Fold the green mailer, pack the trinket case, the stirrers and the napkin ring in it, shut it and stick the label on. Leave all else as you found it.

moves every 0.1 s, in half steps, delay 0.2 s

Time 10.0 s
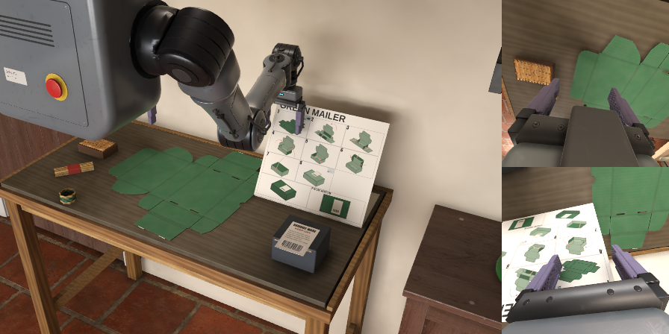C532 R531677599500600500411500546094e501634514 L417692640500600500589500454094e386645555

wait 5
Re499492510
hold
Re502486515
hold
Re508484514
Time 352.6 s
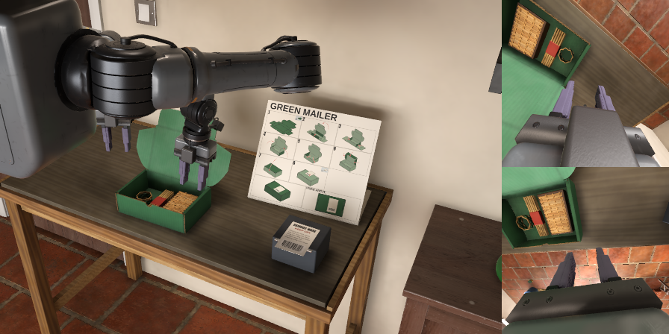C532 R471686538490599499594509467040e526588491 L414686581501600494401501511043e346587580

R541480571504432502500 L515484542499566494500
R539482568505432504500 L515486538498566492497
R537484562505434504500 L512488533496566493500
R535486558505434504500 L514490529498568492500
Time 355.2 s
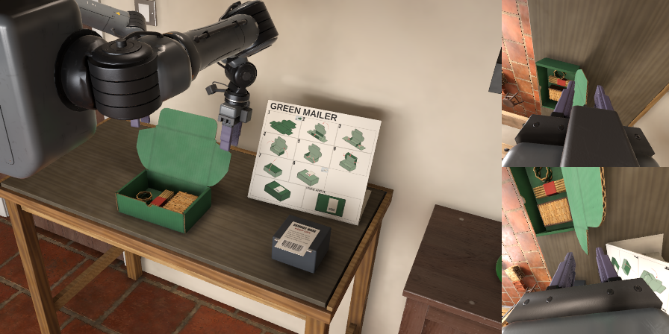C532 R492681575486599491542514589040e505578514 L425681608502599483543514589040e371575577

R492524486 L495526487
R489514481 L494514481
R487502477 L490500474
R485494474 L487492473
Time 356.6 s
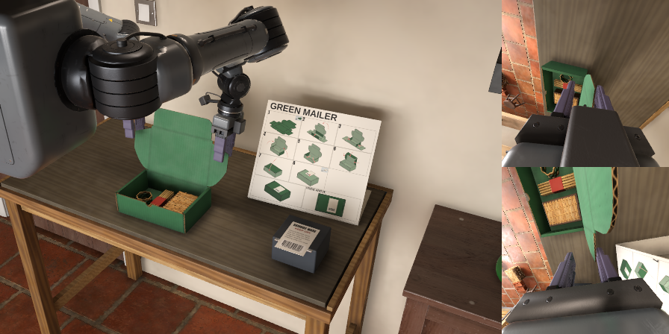C532 R488685568486599491543514589041e510579510 L421685600502599484543514589040e365576579

L500500500500500500496
R500500500500500500496
L500500500500500500496
R500500500500500500496
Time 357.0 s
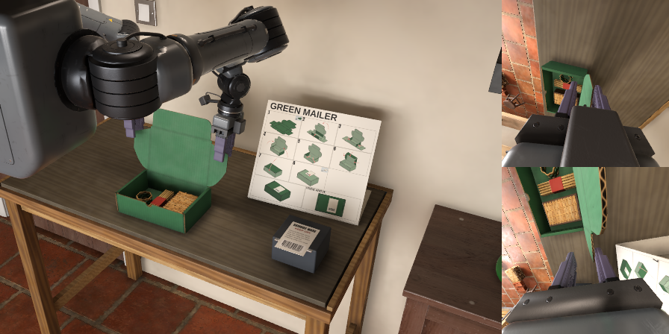C532 R488685568486599491543514589032e510579510 L421685600502599484543514589032e365576579

L502500499500500500496
R500500500500500500496
L499500498500500500496
R499500498500500500496
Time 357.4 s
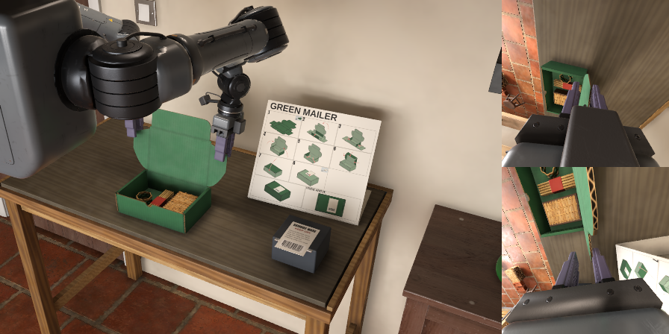C532 R488685568486599491543514589025e510579510 L422685600502599484543514589024e365576579

L500500500500500500496
R500500500500500500496
L500500500500500500496
R500502500500500500496
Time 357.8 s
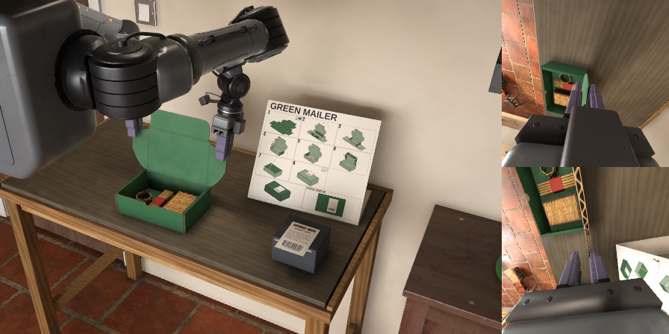C532 R488685568486599491543514589017e510579510 L422685600502599484543514589016e365576579

L500500500500500500497
R500500500500500500497
L500500500500500500497
R500500500500500500497
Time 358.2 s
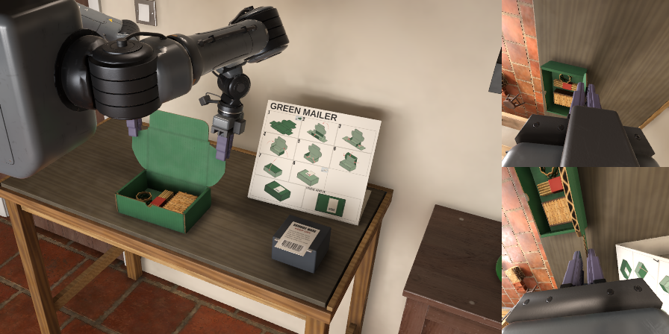C532 R488685568486599491543514589010e510579510 L422685600502599484543514589008e365576579

hold
R500500500500500500497
L500500500500500500497
hold
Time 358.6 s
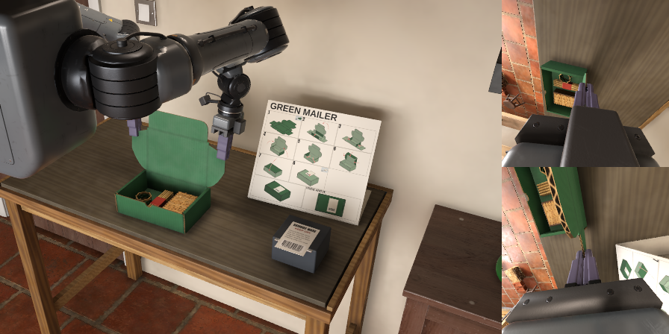C532 R488685568486599491543514589003e510579510 L422685600502599484543514589003e365576579

R498500497500506500500 L499500498502496499500
R496498493501514497500e508494491 L496500493503486501506
R490498487503526494506e520494486 L494500485505472501500
R486498480505544493500e532500475 L493498476510456501500
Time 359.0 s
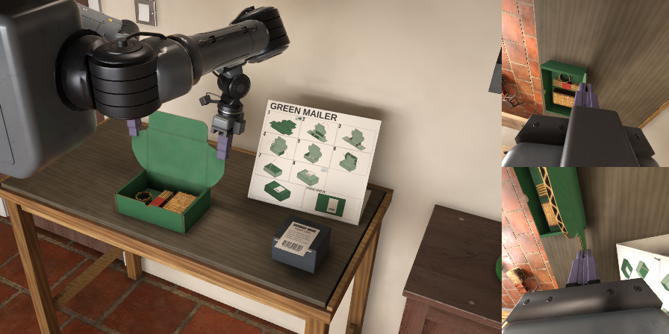C532 R488685567486599492546514588002e511579509 L421685599502599485541513590002e364576579

R482498476507556492500 L494500469512446500500
R477500476507560492500 L495500466511440499500
R474500475508562493500 L496502465508438498500
R472502479508562493500 L499502466508438498500
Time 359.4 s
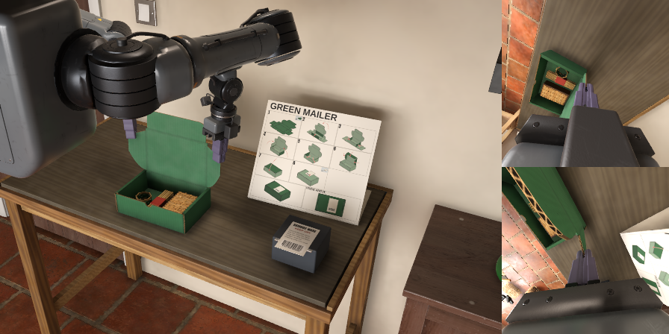C532 R485685563491600500573506568002e516579504 L420684594505600494507506600002e356577580

R471502482509562495500 L503504466510436497500
R470504485510562497500 L506504467509438495500
R471504486511562499500 L509506467508438493500
R472504491509562500500 L511506471507438492500
